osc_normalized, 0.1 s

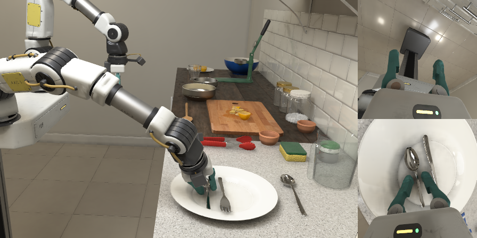R 648 -300 27, 38 37 -85, 91 -1 40, 17. L 350 110 173, 0 0 -100, 17 -98 0, 72. Camera 577 -1096 470, -1 95 -31, 100 2 4

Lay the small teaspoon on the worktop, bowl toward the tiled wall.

[0.003, 0.001, -0.002, 0.000, 0.000, 0.000, 1.00, 0.002, 0.001, -0.001, 0.000, 0.000, 0.000, -1.00]
